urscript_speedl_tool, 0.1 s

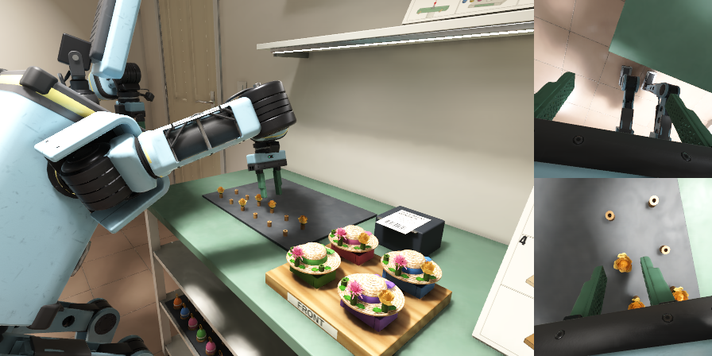R 13 334 892, 14 96 -24, -84 -1 -54, 42. L -453 202 1071, 0 100 0, 73 0 -69, 110. Base. Camera 407, 0 31 95, 100 0 0

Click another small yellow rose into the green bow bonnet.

speedl(in_tool([-0.004, -0.006, 0.063, 0.00, -0.07, 0.12]), a=5) # right
rq_move(157) # right
speedl(in_tool([0.000, 0.000, 0.000, 0.00, 0.00, 0.00]), a=5) # left
rq_move(0) # left
set_base([0.000, 0.000, 0.00])
